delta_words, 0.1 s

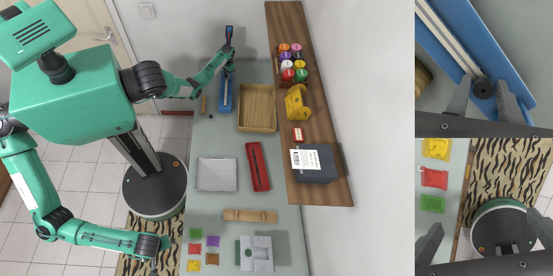R -236 1034 28, 0 100 0, -94 0 -35, 110. L 91 1139 1096, 1 100 0, -64 1 77, 33. Base. Camera 1229, -3 88 47, 100 4 0

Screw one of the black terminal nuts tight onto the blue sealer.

R right 0 L up 1 B500500500
